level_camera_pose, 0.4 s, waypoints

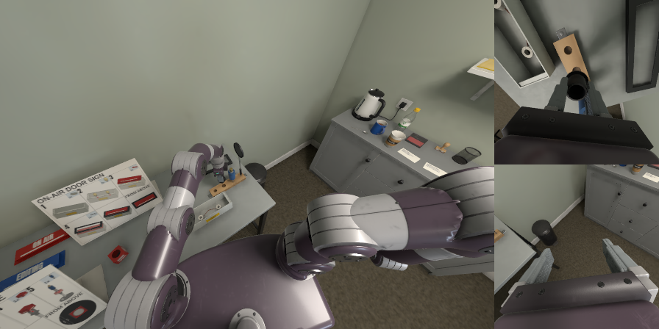R 390 607 242, 19 65 74, 98 -10 -16, 94. L -151 790 525, -1 100 1, -5 -1 100, 35. Base. Camera 919, 0 79 61, 100 0 0
R597652311519565574598490484094 L462698381499600501495499600035 B500500500

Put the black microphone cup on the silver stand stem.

R598652310519564574598490484094 L446688369499600500430499572000
